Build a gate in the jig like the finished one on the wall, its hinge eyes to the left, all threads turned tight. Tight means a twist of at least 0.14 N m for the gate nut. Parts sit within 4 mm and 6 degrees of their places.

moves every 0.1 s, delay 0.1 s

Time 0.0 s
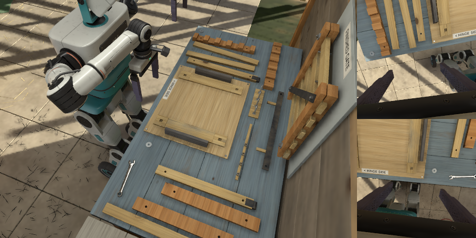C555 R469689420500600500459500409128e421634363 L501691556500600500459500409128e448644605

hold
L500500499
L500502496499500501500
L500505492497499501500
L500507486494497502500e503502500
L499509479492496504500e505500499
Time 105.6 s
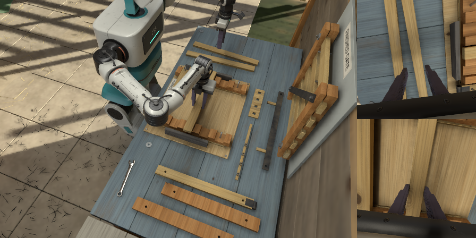C555 R524743441500600500593500464039e480676380 L559728539500600499464499407048e525671606

R500501500
R500503500
R500504500
R500505500
R500505500
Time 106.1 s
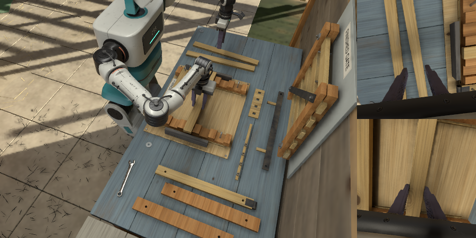C555 R524744441500600500593500464039e480676380 L559728539500600499464499407048e525671606

R500505500
R500505500
R500505500
R500504500
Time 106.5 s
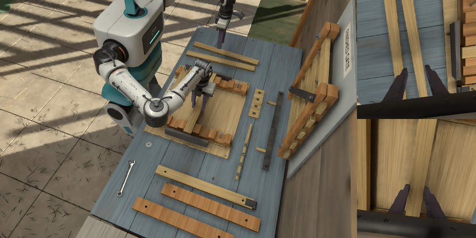C555 R524746441500600500593500463039e480678380 L559728539500600499464499407048e525671606

hold
hold
R500500500
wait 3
R500500500500500500510
R500500500500500500509
hold
hold
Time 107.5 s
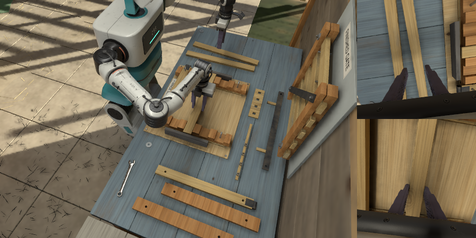C555 R524747441500600500593500463039e480678380 L559728539500600499464499407048e525671606

hold
hold
hold
hold
R500492500500500500506
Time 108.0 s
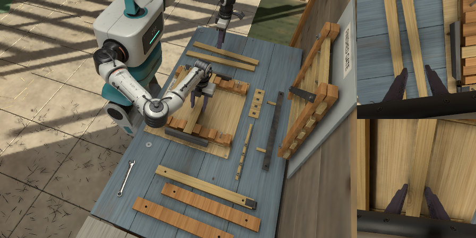C555 R524747441500600500593500463048e480678380 L559728539500600499464499407048e525671606

R499483498500501500500
R496478486500505500500
R493478473500510500500
R490485462500517500500
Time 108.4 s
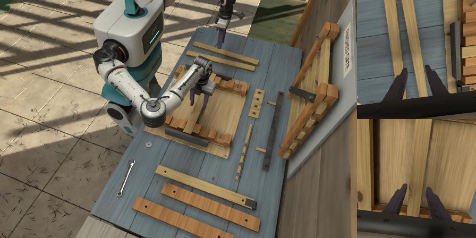C555 R523740436500600500591500458054e478675378 L559728539500600499464499407048e525671606

R488493455500523500500
R487496453500526501500
R487497453500527501500e463495481
R488497453500526500500
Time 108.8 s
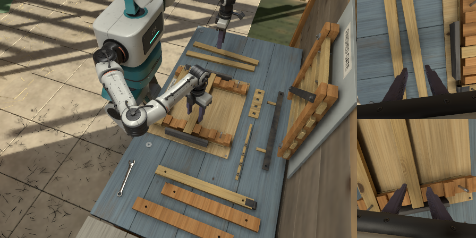C555 R518736417500600501571500429054e463673368 L559728539500600499464499407048e525671606

R488496452499526500500
R487497452499526501500
R488497453500526501500
R488496453500526500500
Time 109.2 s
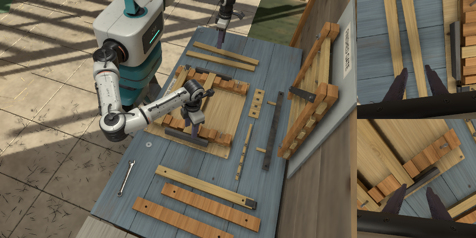C555 R512735395500600500537500407054e447672362 L559728539500600499464499407048e525670606

R488496453500526500500
R488496453499526500500
R488496453499526500500
R488496453500526500500
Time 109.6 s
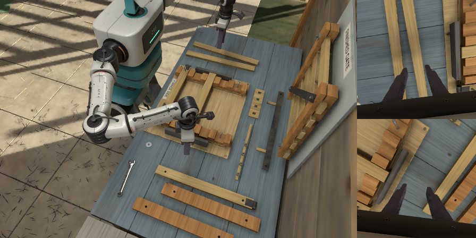C555 R507733374500600500497500400054e434672360 L559728539500600499464499407048e525670606

R488497454500525500500
R489497458499518501500
R490497465499510501500
R495498480
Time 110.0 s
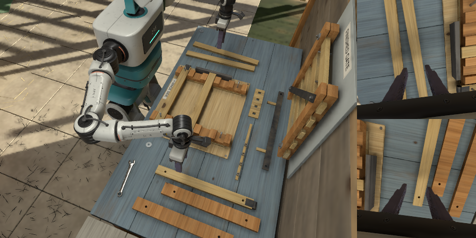C555 R502731355500600501465500406054e428671360 L559728539500600499464499407048e525670606

R498500493
hold
hold
R509511497e507499499
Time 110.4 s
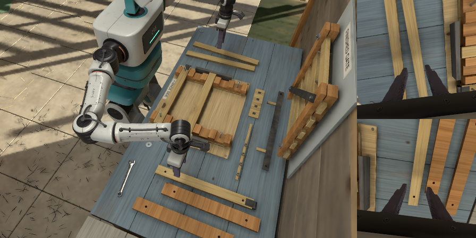C555 R501731352500600500464500407054e427671360 L559728539500600499464499407048e525670606

R517523494
R521531492
R519535493
R513534495
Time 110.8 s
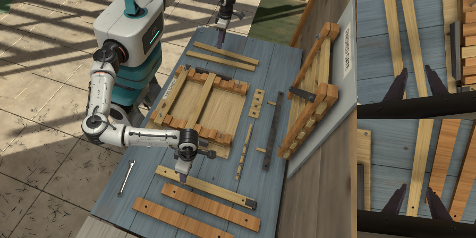C555 R508742349499600500464500407054e433673360 L559728539500600499464499407048e525671606

R506531497
R502524499
R501517500
R500509500
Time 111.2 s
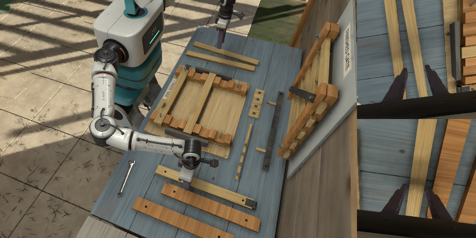C555 R511754348499600500464500407054e437677361 L559728539500600499464499407048e525671606

R500503500
hold
hold
R500500500500500499474
hold
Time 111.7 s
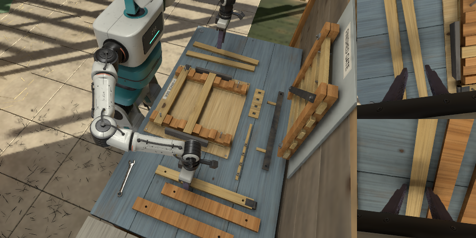C555 R511756348500600500464500407054e437678361 L559728539500600499464499407048e525671606

hold
hold
hold
hold
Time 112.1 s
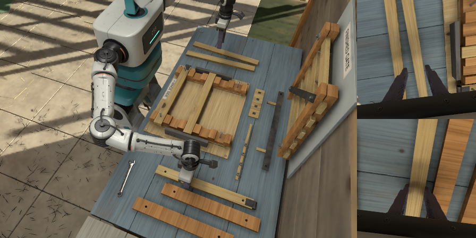C555 R511756348501600500464500407040e437678361 L559728539500600499464499407048e525671606

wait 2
R500490500
R501479501500499500500
R503467504500495500500e501487499
R504459508500489500500
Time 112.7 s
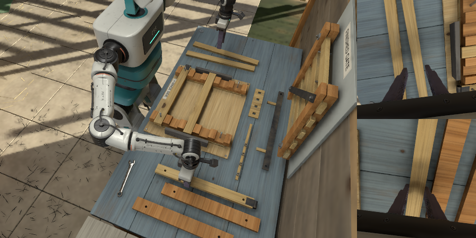C555 R511752348500600500464500407039e437677360 L559728539500600499464499407048e525671606

R508458517499482500500
R513464526499477500500
R518474535500474499500
R521484540500474499500
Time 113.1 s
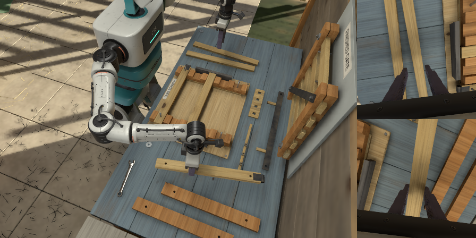C555 R514735355500600499490499401039e439671361 L559728539500600499464499407048e525671606

R522492543500474500500
R522497544500474500500
R523500544501474499500e527498507
R523500544501475499500e527498510
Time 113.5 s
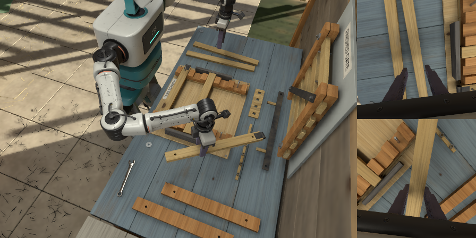C555 R524730374500600499531499405039e450671363 L559728539500600499464499407048e525671606

R523499544500475499500e529499511
R522499544500474499500e530500513
R522499544500474499500e530499516
R522499544501475500500e531498519
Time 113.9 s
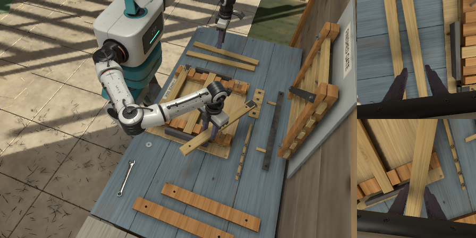C555 R534731394500600500566500425039e463670368 L559728539500600499464499407048e525671606

R523499544501475500500
R522500543500476499500
R520500539500483499500
R516499532501491499500
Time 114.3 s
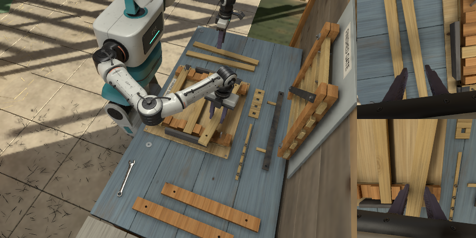C555 R544731413500600500590500456039e478670378 L559728539500600499464499407048e525671606

R509499519501496499500
hold
hold
R500499499
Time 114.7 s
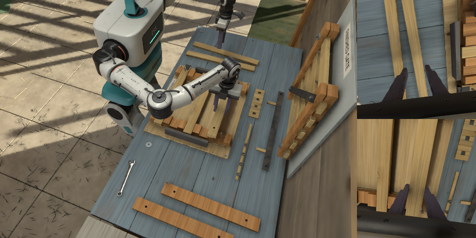C555 R548731422500600500593500464039e484670384 L559728539500600499464499407048e525671606

R503500500
R514503501501500500500
R525507502
R523510503
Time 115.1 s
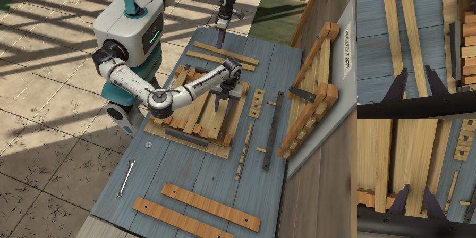C555 R551731422500600500593500464039e485670385 L559728539500600499464499407048e525671606

R515510502
R507506500
hold
hold
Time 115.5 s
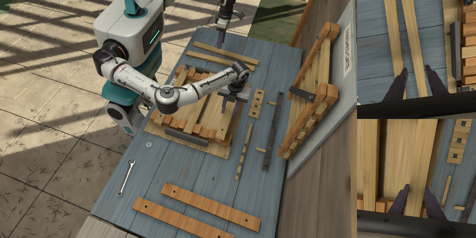C555 R558735423500600500593500464039e490672391 L559728539500600499464499407048e525671606

hold
R499500500501500500500
hold
R500501501
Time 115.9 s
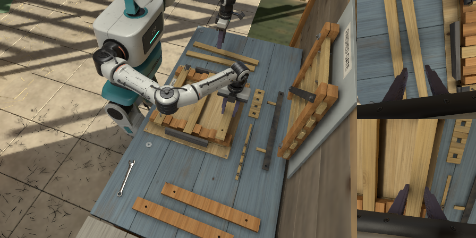C555 R558736423500600501593500464039e490672390 L559728539500600499464499407048e525671606

R500503501
R500505500
R500505500e499500499
R500505500e501498500
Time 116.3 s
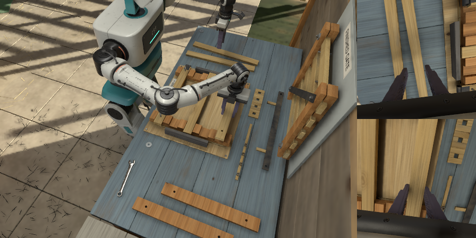C555 R558737423500600501593500464039e490673390 L559728539500600499464499407048e525671606

R500505500
R500503500
R501501499
R501501500
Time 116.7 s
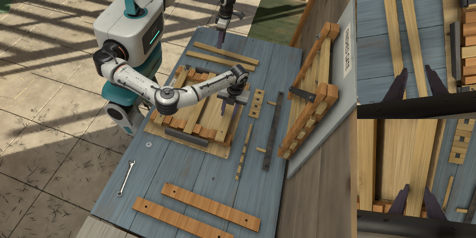C555 R558739423500600501593500464039e490673390 L559728539500600499464499407048e525671606

R501501501
R500502501
R498502501
hold
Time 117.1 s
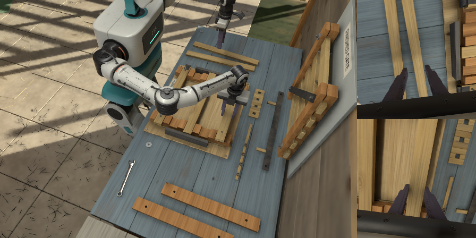C555 R558740423500600502593500464039e490673390 L559728539500600499464499407048e525671606

R499500500
R500501499
R502501499
R502501500
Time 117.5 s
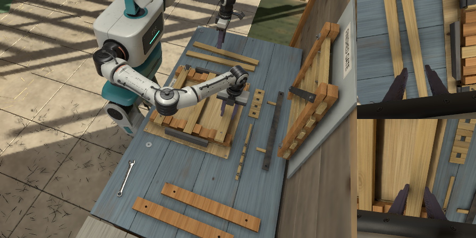C555 R558741423500600501593500464039e489674390 L559728539500600499464499407048e525671606

R500502501
R499503501
R500504500
R500505500
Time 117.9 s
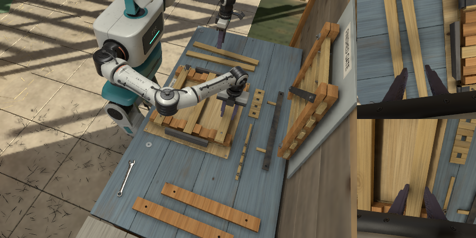C555 R558742423500600501593500464039e490674390 L559728539500600499464499407048e525671606

R500505501
R500505500
R500505500
R500505500
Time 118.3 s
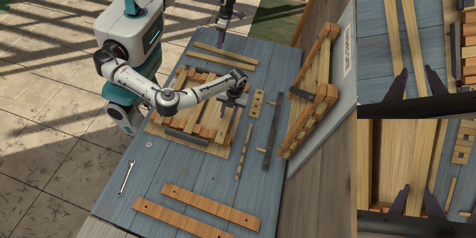C555 R558745423500600501593500464039e490675391 L559728539500600499464499407048e525671606

R500504500
R500505500
R500505500
R500504500
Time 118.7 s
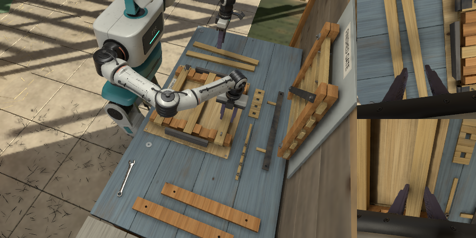C555 R558747423500600501593500464039e490677391 L559728539500600499464499407048e525671606

hold
hold
R500501500500500500510
R500501500500500500509
hold
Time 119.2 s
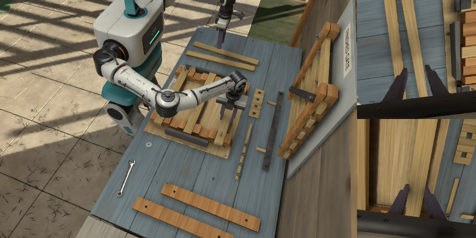C555 R558748423500600501593500464043e490677391 L559728539500600499464499407048e525671606

hold
hold
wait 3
R500490500 L494502516500501500506
R498479499500501500500 L487504532501503500500
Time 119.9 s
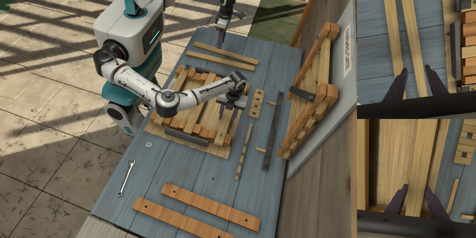C555 R558748423500600501593500464048e490677391 L559728539500600499464499407048e525671606

R488474494500507500500 L483505542500504500500
R477476486500513500500 L483505544500505500500
R470483480500521500500 L483505541501505500500
R467490479500527500500e473494473 L486504534501503500500
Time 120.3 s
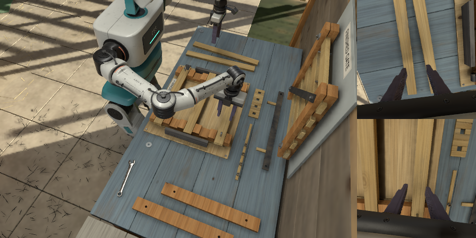C555 R553738420501600501589500454048e485673385 L553730556500600499458499409054e510670617

R466494479500529501500e470494474 L492503520
R465495478501530501500 L497501506
R466495478501530501500 L500500500
R466495478500530501500
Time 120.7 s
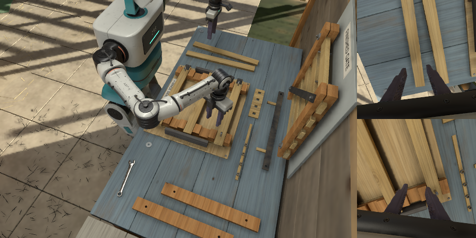C555 R538734410501600501561500421048e471671373 L549731566500600500456500410054e499669622

R465495479500530502500
R466494479500529501500
R466494479500529501500
R465495479501530501500
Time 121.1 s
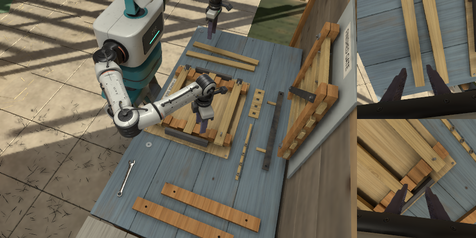C555 R522732401501600500520500402048e456671365 L549731565500600500456500410054e500669622

R466495479501530501500
R467494478500528501500e462496492
R467494479500521501500e462495496
R469495481500513501500e466496498
